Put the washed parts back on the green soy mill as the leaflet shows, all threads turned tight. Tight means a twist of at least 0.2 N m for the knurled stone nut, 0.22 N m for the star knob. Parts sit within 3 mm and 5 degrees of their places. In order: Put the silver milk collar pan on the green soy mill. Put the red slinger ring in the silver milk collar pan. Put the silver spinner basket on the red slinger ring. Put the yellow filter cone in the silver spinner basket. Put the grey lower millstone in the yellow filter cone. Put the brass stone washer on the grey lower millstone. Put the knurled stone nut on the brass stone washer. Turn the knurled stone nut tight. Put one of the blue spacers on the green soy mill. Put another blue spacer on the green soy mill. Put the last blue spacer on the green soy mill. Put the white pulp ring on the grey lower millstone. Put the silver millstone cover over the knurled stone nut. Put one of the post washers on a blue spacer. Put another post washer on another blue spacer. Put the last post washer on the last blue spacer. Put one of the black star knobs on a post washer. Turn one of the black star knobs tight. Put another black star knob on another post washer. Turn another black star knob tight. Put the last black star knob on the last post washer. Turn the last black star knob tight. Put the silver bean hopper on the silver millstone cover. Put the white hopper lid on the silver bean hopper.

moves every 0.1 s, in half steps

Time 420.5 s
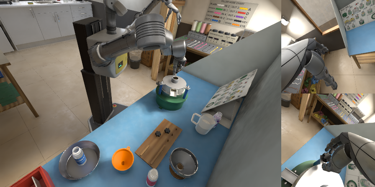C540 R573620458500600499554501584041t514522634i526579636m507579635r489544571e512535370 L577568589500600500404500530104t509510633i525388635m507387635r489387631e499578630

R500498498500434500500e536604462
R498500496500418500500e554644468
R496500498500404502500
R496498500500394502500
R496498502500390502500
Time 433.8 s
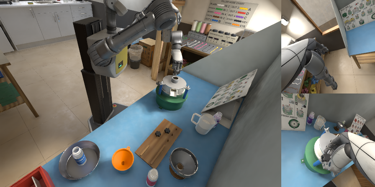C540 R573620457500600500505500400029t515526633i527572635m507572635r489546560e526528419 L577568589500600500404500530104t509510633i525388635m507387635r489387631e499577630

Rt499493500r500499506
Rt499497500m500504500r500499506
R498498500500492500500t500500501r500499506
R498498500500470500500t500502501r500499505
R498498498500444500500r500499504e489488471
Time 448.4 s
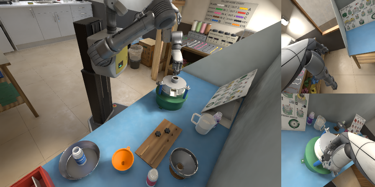C540 R573621457500600500504500400026t515528634i527569636m506570635r488547560e526527421 L578568589500600500404500530104t509510633i525388635m507387635r489387631e499577630

Rm500501500
Rt500500499i499501500
Rt500498500i500502500m500503500
Rt499495500i500508500m500506500r500499503
Rt499493500i500509499m500507499r500499505
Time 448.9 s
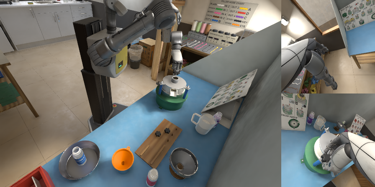C540 R573621457500600500505500400035t514524634i526575636m506575635r488546562e526527420 L577568589500600500404500530104t509510633i525388635m507387635r489387631e499577630

Rt499496501i499506500m500506500r500499506
Rt500499500r501499506
Rr501499505
R498498500500498500500t500501500r501498504
R498498498500480500500t500501500
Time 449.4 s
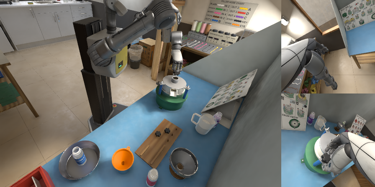C540 R573621457500600500508500400041t514522634i525579636m506579635r490544570e526527420 L577568589500600500404500530104t509510633i525388635m507387635r489387631e499577630

R498500498500458500500
R498500498502432498500
R498498498502410498500
R498498498500400500500e482494422
R498498500500398500500
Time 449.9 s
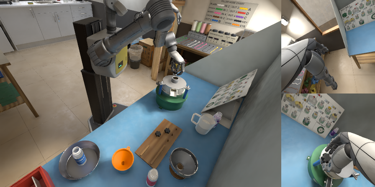C540 R573621457499600499574500432041t514522634i525579636m506579635r490544571e522525406 L577568589500600500404500530104t509510633i525388635m507387635r489387631e499577630

R496498500502396500500
R496498500502396500500e478528389
R498498498502396500500
R498500500502398500500e474536401
R498498498504398500500e470528420
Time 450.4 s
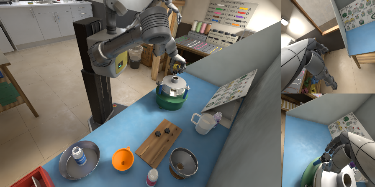C540 R573621457499600498597501522041t514522634i525579636m506579635r490544571e516532379 L577568589500600500404500530104t509510633i525388635m507387635r489387631e499577630

R496498498504400500500
R498498498504418498500e478492480
R498496500504438498500
R498496500502450500500e487450543
R500496498500456500500e498466538
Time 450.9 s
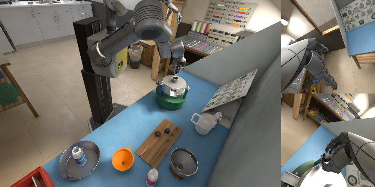C540 R573621457500600499563501577041t514522634i525579636m506579635r490544571e510527377 L577568589500600500404500530104t509510633i525388635m507387635r489387631e499578630

R502496498500452498500e518534482
R498500500500442500500
R496502496500436502500
R494498495500434502500
R494496499500440500500
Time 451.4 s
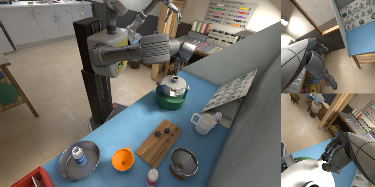C540 R573621457500600500514500599041t514522634i525579636m506579635r490544571e517547367 L578568588500600500404500530104t509510633i525388635m507387635r489387631e499577630

R494498501500456500500t500503500i500496500m501497500e528554503
R496498500500478500500t501504500i500494500m501495500
Rt501504500i500494500m500495500
R498498498t501504500i500494500m500495500
Ri500494500m500495500
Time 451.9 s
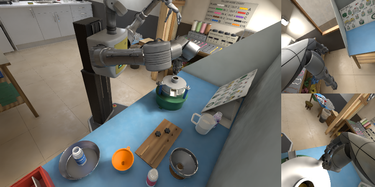C540 R573621457500600500499500600030t515527634i526572636m507573636r490544571e520554367 L577568589500600500404500530104t509510633i525388635m507387635r489387631e499578630

Rt500503501i500499500m500498500
Rt501503500m500500499
Ri500495499m500497499
Rt501514496i499489497m499491497r500500498
Rt502522493i498484496m499486496r500500497
R498500498500510500500t502524492i497484495m499486495r500500497
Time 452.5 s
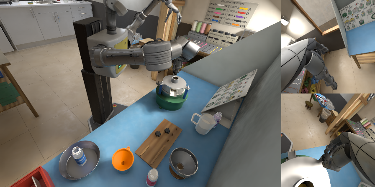C540 R573621458500600500499500600024t515530634i526570636m506571635r490544569e520554367 L577568589500600500404500530104t509510633i525388635m507387635r489387631e499578630

R498500498500532500500t502527490i497483494m500486494r500500497
R498500496500550500500t503530489i497482494m500485494r500500497e473436507
R498500496500556500500t503529489r500500497
R498500498498556500500t502529489r500500497
R498500496500556498500t502529489r500501497
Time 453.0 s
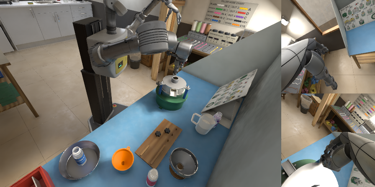C540 R573621458499600499540501592023t515531634i526570636m507570635r490544564e514537371 L577568589500600500404500529104t509510633i525388635m507387635r489387631e499578630

R498498496500554498500t502529489r500501497e468400571
R496500496500548500500t502529489e484454535
R494500497500542500500t502529489r499501498e502518480
R496500496500542500500t502529489e515550457
R496500496500544500500t502529489r499502499
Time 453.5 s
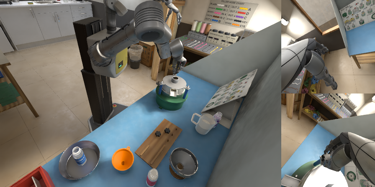C540 R573621457499600500575501566023t515531634i526570636m507570635r489545561e511530374 L578568589500600500404500530104t509510633i525388635m507387635r489387631e499577630

R496500498500552498500t502529489
R496500498500576500500t502529489i497481493
R496500496500594500500t502529489e529492551
R496500498500584500500t502529489
R496498498498568500500t502529489
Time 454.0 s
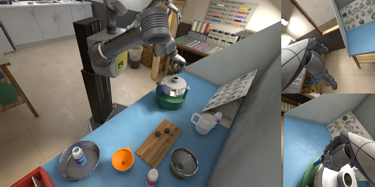C540 R573621457500600501600500504023t515531634i527569636m507570635r488547560e516531380 L577568589500600500404500530104t509510633i525388635m507387635r489387631e499578630

R496498498498560500500t502526491i497484495m499487495e519478564
R496498498498560500500t502529489i497482494m499486494
R496498498498560500500t502529489
R498498498498558500500t502529489e515484568
R498498498500558500500t502529489
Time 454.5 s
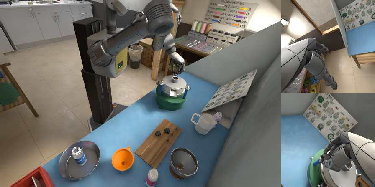C540 R573621457500600500587500450022t515531634i528569636m507569635r488547560e520526397 L577568589500600500404500530104t509510633i525388635m507387635r489387631e499577630

R498498498500560500500t502530489i495483494m499488495
R500498500500560500500t502530488m499493497e513494568
R502498502498554500500t502530488e504486571
R502498502498540500500t502530488m500495498
R502498500500524500500t502530488
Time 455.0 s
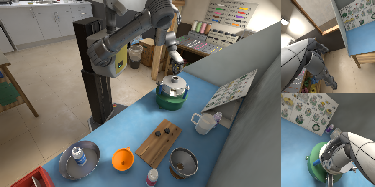C540 R572621457500600500553500415020t515531634i526568635m506565633r488547560e522524412 L577568589500600500404500530104t509510633i525388635m507387635r489387631e499577630

R502498498500512500500t502530489i497483494
Rt502530489
Rt502530489
Rt502530489
Rt501520494i497489497m500496499
Rt500505499i499497499m500499500
Rt500499500i500501500m500501500
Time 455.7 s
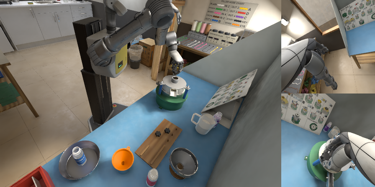C540 R572621457500600500549500413021t515529634i527568636m507566634r488547560e523524413 L577568589500600500404500530104t509510633i525388635m507387635r489387631e499577630

hold
Ri500502500m500501500
Rt500501500m500502500
Rt500499499i500504500m500505500
Rt499496499i500508500m500509501r500498504
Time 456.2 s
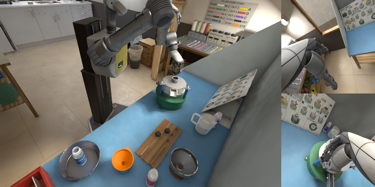C540 R573621457500600500548500412028t514526634i527571636m507568634r488547560e523524413 L577568589500600500404500530104t509510633i525388635m507387635r489387631e499577630

Rt499494499i499509500m500510501r501497507
Rt499495500i499506500m500507501r501497507
Rt500499501m500504501r500499506
Rr500500504
Rr500500503
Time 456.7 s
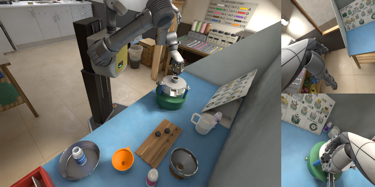C540 R573621457500600500549500413042t514521634i526579636m507579635r489544570e523524413 L577568589500600500404500530104t509510633i525388635m507387635r489387631e499577630

Rt500501500
hold
hold
R498474498
R498450496t500499500i500501500m500502500
R496442485500494500500
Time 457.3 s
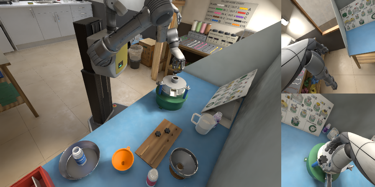C540 R573614456500600500549500413042t514522634i526580636m507580635r489543571e521522412 L577568589500600500404500530104t509510633i525388635m507387635r489387631e499577630

R491450467500486500500e468474460
R489468436500480500500e465480432
R487484412500476500500e462492405
R485496400502472500500e457504391
R483498396502472500500
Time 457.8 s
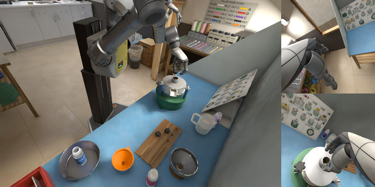C540 R570609436500600501567501426043t514521634i526580636m507581635r489543571e510518391 L577568589500600500404500530104t509510633i525388635m507387635r489387631e499577630

R481498395500472500500
R481500397500472500500
R481500397500474498500e429528396
R481500395500474498500e422532403
R479498395500472500500e414538406
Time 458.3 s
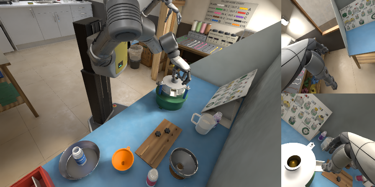C540 R565609408500600501584500446043t514521634i526580636m507581635r489543571e490525360 L577568589500600500404500530104t509510633i525388635m507387635r489387631e499578630

R479498397500474500500e410544416
R479498397500474500500e405546425
R477500397500474500500e404548435
R475504397500474500500e405548446
R475508399500474500500e410548456
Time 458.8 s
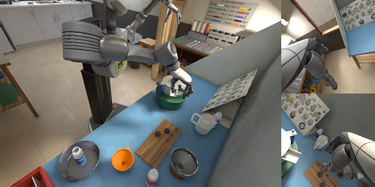C540 R559609380499600501595501469043t514521634i526580636m507581635r489543571e463537341 L577568589500600500404500530104t509510633i525388635m507387635r489387631e499578630

R474522403500474500500e421548465
R475540411500472498500e435546473
R479562429498472498500
R483582450498472500500
R489596475500472500500e500542484
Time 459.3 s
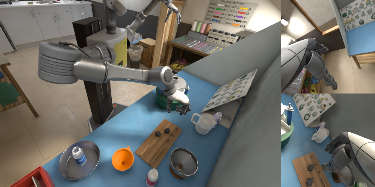C540 R554625361499600500600501495043t514521634i526580636m507581635r489543571e448549334 L577568589500600500404500530104t509510633i525388635m507387635r489387631e499577630

R493600493500474500500
R492598501500474500500
R492592503500474498500
R494574503502480498500
R496556504502486500500
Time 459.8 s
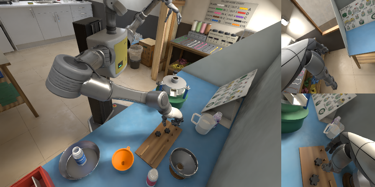C540 R552650361499600501599501517043t514521634i526580636m507581635r489543571e453558331 L577568589500600500404500530104t509510633i525388635m507387635r489387631e499578630

R496536504500490500500
R496520502
R498508502500498498500
hold
hold
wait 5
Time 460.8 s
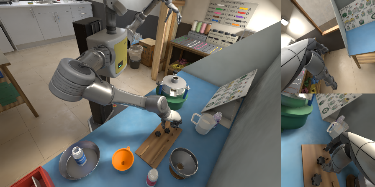C540 R552654362500600500598500521043t514521634i526580636m507581635r489543571e455561330 L577568589500600500404500530104t509510633i525388635m507387635r489387631e499578630

R500508500500496500500
R500516500500492500500
R500524500500492500500
R500530500
R500532500500498500500
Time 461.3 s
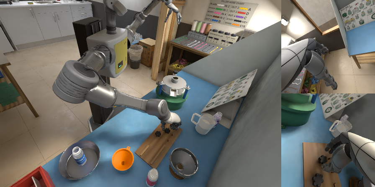C540 R553659362500600500597500526043t514521634i526580636m507581635r489543571e457563330 L577568589500600500404500530104t509510633i525388635m507387635r489387631e499577630

R498530500
R498520500
R498514500
R498508500
hold
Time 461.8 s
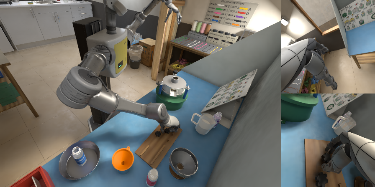C540 R553665362499600500597500526043t514521634i526580636m507581635r489543571e459567329 L577568589500600500404500530104t509510633i525388635m507387635r489387631e499578630

R498500500
hold
Rt501504500i499496500m500496500
Rt501505500i499494500m500495500
Rt501505500i500494500m500495500
Rt501504500i500494500m500495500
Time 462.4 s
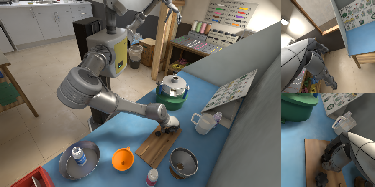C540 R553665362500600500597500526033t515526634i526574636m507576635r489543571e459567329 L577568589500600500404500530104t509510633i525388635m507387635r489387631e499578630

Rt501504500i500494500m500495500
Rt501504500i500494500m500495500
Rt500501500i500499500m500495500
Rt500499500m500495500
Rt501512497i499493498m500495498r500500499
Rt503526492i498486496m499491495r500500497
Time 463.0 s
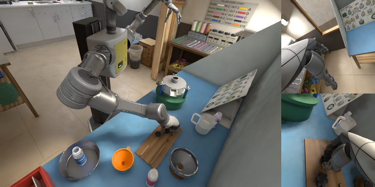C540 R553665362500600500597500526026t515527634i525569636m507569636r489543571e459567329 L577568589500600500404500530104t509510633i525388635m507387635r489387631e499578630

Rt504535487i498483494m499487493
Rt503533488r500500497
R498496500t503532488i497483494m499486494r500500497
R498492500t503531488r500500497
R498486500t503531488i497482494r500500497e504486504
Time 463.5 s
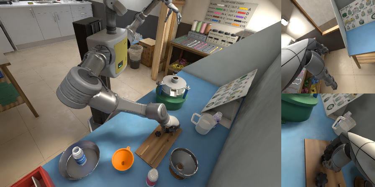C540 R553664362500600500597500526023t515530634i525569636m506569635r489543566e459567329 L577568589500600500404500530104t509510633i525388635m507387635r489387631e499578630

R498480500t503531489r500501497e500480504
R498472502t503531489r500501497e499478506
R498464500t503531488r500501497e493476505
R498462500t503531488r500501498e488484503
R498466500t503531488
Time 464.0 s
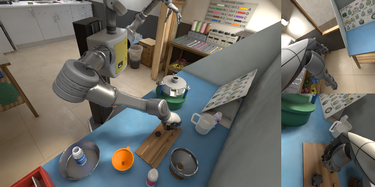C540 R553657362500600500597500526023t515530634i526569636m506569635r489545561e457561330 L577568589500600500404500530104t509510633i525388635m507387635r489387631e499578630

R498476500t502531489r500502499
R498488500t502531489
Rt502531488
Rt502531488
Rt502531488
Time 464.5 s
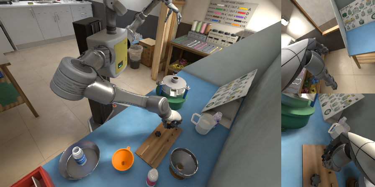C540 R553654362500600500597500526023t515530634i526569636m506569635r489547560e456560330 L577568589500600500404500530104t509510633i525388635m507387635r489387631e499578630

R500486502500494500500t502531489
R504462504500484500500t502531489e499482506
R508440517500474500500t502531489
R516424534498464500500t502531488
R527418549498458500500t502531488
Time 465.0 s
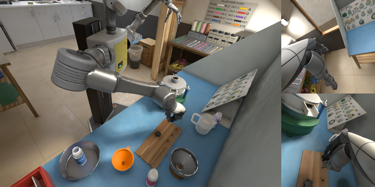C540 R556640367500600500588500547023t515530634i526569636m506569635r489547560e457553333 L577568589500600500404500530104t509510633i525388635m507387635r489387631e499578630

R536422562500454500500t502531488m501487495
R539428571500454500500t501531488
R540432575500454502500t501531489
R542436575502454502500t501531488
R544436577502452500500t501531488e581490529
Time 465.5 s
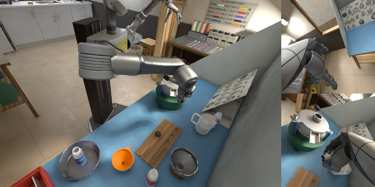C540 R568622386500600500560500580023t515530634i526569636m508569635r489547560e472548338 L577568589500600500404500530104t509510633i525388635m507387635r489387631e499578630

R542438577502454500500t501531488e583492533
R542438575502454500500t501531488e585496537
R542442575502456500500t501531488e588498544
R544446577500456500500t501531488e591500552
R542460575500458500500t501531488e589506556
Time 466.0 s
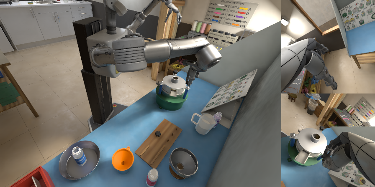C540 R580606407500600500521500598023t515530634i526569636m508569635r489547560e496546349 L577568589500600500404500530104t509510633i525388635m507387635r489387631e499578630

R537482568502462500500t501531489e583514555
R529512551502468498500t501531489i497481493
R517540528500472498500t501531489
R505550511500480500500t501531488
R500540502500490500500t502531488
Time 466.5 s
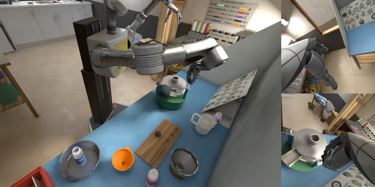C540 R586613417500600501495499600023t515530634i527568636m508569635r489547560e512553358 L578568589500600500404500530104t509510633i525388635m507387635r489387631e499578630

R496522500t502531488
R496508500t502531488
Rt502531488
Rt502531488
Rt502531489
Rt502531489
R496500500t502531489
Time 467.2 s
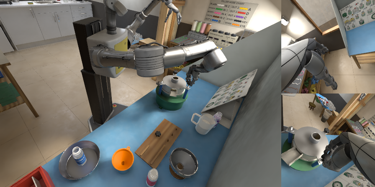C540 R586615417500600501495499600023t515530634i527569636m508569635r489547560e512555358 L577568589500600500404500530104t509510633i525388635m507387635r489387631e499578630

R496502500t502531488
R496506500t502531488
R496508498t502531488e504498504
R498508498t502531488e504500504
R498506500t502531489
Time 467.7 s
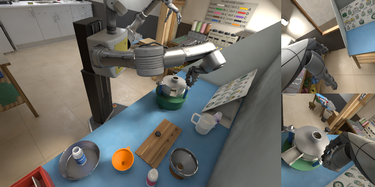C540 R586617417500600501495499600023t515530634i527569636m508569635r489547560e512555358 L577568589500600500404500530104t509510633i525388635m507387635r489387631e499578630

R498506500t502531489
R496506498t502531489
Rt502531489
Rt502531488
Rt502531488
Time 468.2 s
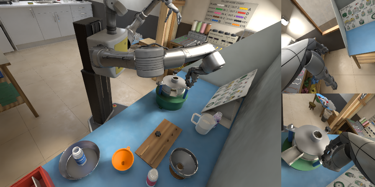C540 R586619417500600501495499600023t515530634i527569636m508569635r489547560e513555357 L577568589500600500404500530104t509510633i525388635m507387635r489387631e499578630

Rt502531489
Rt502531489
Rt502531489
Rt502531489
Rt502531489
Rt502531489
Rt503531489
Rt503531489
Rt503531489
Rt503531489e503524492
Rt503531489e504552482
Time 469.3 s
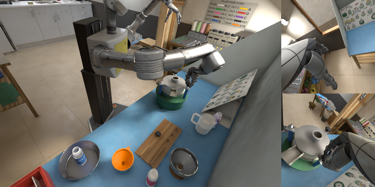C540 R586618417500600501495499600023t515530634i527569636m508569635r489547560e513557357 L577568589500600500404500530104t509510633i525388635m507387635r489387631e499578630

Rt503531489e508566483
Rt503531489e509568487
Rt503531489e507570489
Rt503531489e511568495
R496500498t503531489e508556499
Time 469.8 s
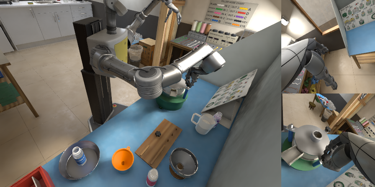C540 R586619417500600501495499600023t515530634i527569636m508569635r489547560e514575353 L577568589500600500404500530104t509510633i525388635m507387635r489387631e499578630

R496504498t503531489e506542501
R496506498t503531489
R496506498t503531489
R496504498500512500500t503531488
R496502496500536500500t503531488
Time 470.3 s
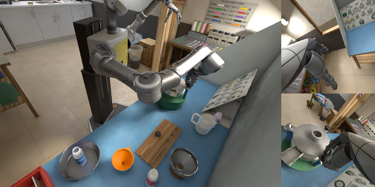C540 R586620417500600501502499600023t515530634i527569636m508570635r489547560e514580352 L578568589500600500404500530104t509510633i525388635m507387635r489387631e499578630

R496500496500564500500t503531488
R497500494500592500500t503530489i496480493
R495500493500606498500t503530489
R494500495500606498500t503530489i496480492
R494500495500604498500t503530489e477472489
